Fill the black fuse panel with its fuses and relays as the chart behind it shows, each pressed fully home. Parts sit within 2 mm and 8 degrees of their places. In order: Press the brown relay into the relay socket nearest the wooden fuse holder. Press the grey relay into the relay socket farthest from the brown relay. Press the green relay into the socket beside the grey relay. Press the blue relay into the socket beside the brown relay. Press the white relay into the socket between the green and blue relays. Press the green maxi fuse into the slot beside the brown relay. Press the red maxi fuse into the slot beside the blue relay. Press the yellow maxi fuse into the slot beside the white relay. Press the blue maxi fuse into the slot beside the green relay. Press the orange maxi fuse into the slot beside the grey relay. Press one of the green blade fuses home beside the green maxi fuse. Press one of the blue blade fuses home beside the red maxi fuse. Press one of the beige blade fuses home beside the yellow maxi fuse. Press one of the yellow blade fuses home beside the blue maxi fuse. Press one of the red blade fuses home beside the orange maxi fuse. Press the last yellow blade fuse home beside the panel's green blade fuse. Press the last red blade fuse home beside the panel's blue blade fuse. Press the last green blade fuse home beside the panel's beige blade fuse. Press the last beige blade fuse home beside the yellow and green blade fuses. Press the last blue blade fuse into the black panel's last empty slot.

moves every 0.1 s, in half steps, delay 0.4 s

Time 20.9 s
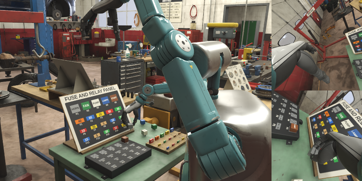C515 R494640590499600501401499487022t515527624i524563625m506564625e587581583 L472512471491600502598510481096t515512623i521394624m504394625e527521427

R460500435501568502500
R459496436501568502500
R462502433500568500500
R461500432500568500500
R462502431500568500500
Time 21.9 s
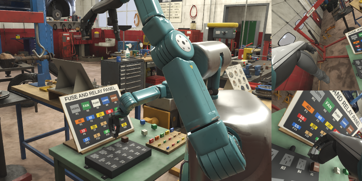C515 R474639556499600502450498587022t515527624i525563625m506564625e546585577 L471512471490600502598510481096t515512623i521394624m504394625e527521428

R463500435500568500500e419470400 Le500500500
R463500435501566502500e429472393
R463502435501564502500e439478386 Le498500497
R463504438500564500500e448488381
R470512450500552500500e464502397
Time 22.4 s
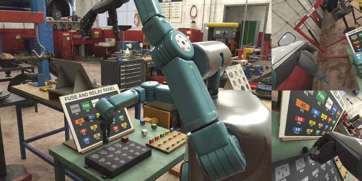C515 R463639536501600502515498599022t515527624i525563625m506564625e515581551 L471512471491600502598509481096t515512623i521394624m504394625e527521428

R480522467501532502500e480514430
R492522486500514503500
hold
R498502501500500500500
hold
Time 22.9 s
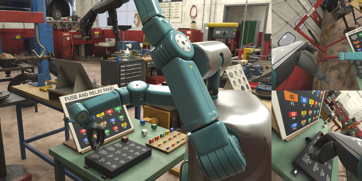C515 R455641521502600502563497578022t515527624i525563625m506564625e503579524 L471512471491600502598510481096t515512623i521394624m504394625e527521427

hold
hold
R502500499
R504500499
R504502499
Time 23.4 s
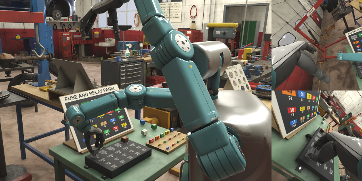C515 R454644520501600502566498575022t515527624i525563625m506564625e503581523 L471512471491600502598510481096t515512623i521394624m504394625e527521427

R500504500
R500510500
R500512500
R500510500
hold
hold
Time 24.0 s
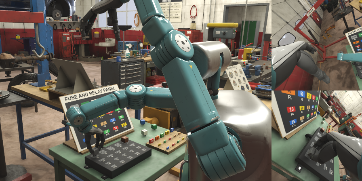C515 R455644520501600502566498575022t515527624i525563625m506564625e503581524 L471512471491600502598510481096t515512623i521394624m504394625e526521427

R502510499
R502512499
hold
hold
R503516500t504533487i496481493m500485493
